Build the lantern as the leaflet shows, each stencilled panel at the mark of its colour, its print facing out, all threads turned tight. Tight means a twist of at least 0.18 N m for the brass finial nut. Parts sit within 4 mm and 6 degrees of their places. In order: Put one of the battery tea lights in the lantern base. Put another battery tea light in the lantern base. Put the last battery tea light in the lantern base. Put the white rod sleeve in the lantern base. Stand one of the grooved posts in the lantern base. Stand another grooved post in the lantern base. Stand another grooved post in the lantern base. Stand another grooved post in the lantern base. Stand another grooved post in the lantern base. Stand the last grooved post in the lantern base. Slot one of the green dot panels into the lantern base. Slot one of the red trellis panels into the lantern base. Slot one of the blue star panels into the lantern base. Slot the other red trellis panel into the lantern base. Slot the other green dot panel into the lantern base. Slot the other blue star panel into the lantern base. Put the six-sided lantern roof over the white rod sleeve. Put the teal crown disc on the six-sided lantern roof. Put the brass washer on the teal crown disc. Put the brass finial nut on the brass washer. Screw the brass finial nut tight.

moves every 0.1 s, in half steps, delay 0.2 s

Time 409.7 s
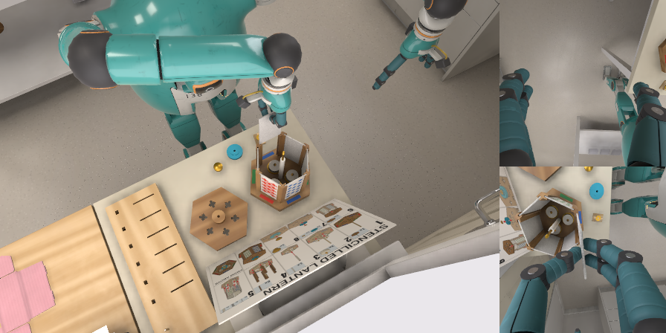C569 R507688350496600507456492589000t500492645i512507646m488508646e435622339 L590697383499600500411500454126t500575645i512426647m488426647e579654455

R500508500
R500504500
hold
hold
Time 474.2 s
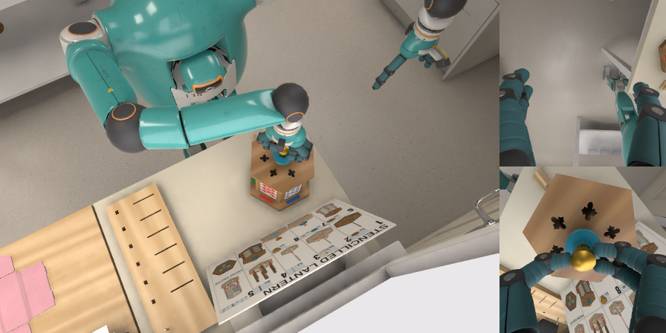C569 R514708336500600500594500467022t500479630i512519631m488518631e440651323 L589697383499600500411500454126t500575645i512426647m488426647e579654455

R500500500500608500500t500502499i500500499m500499499
R499498503500612500500t500505498i500499499m500499498
R498500501500612500500i500498499
R500500500500612500500i500497499m500497498e499478511
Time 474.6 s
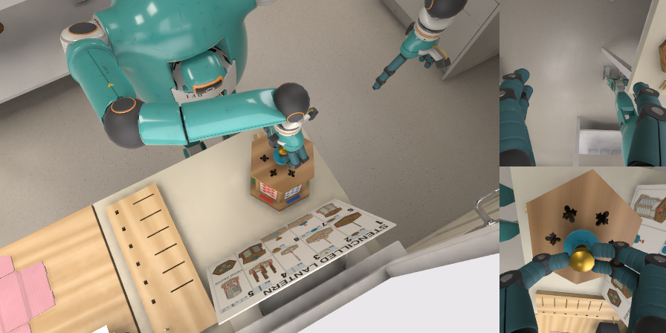C569 R514708336500600500555500416022t500477630i512517630m488517631e440649324 L590697383499600500411500454126t500575645i512426647m488426647e579654455

R502500499500612500500m500497499
R500500500500614500500
R500500500500614500500
R500500500500612500500i500497499e502474514
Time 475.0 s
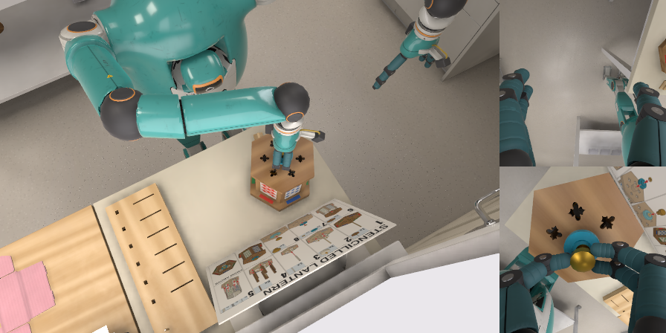C569 R514708336500600500462500407020t500479629i512517630m488517631e440643327 L589697383499600500411500454126t500575645i512426647m488426647e579654455

R502500499499612498500
R500498500499612498500
R500498500500612500500
R502500499500614500500
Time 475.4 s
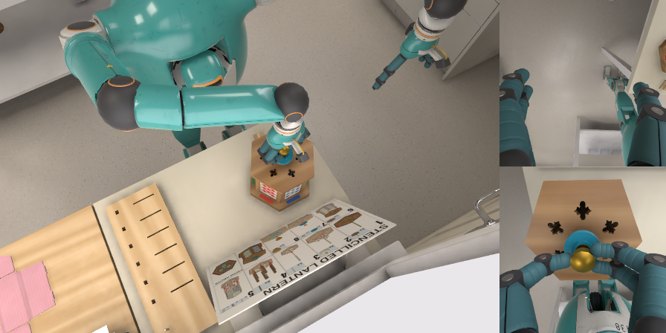C569 R514708336500600500409500458020t500479629i512517630m488516631e440639329 L590697383499600500411500454126t500575645i512426647m488426647e579654455

R502500499500614500500e505474522
R500500500500614500500
R500500500500612500500
R500500500500612500500
